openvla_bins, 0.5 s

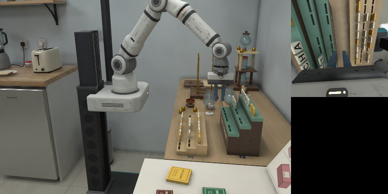R 343 7 1201, 4 95 31, -98 -2 18, 18. Base. Camera 577, -3 -95 -31

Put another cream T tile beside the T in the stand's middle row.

67 189 132 128 128 128 42 128 128 128
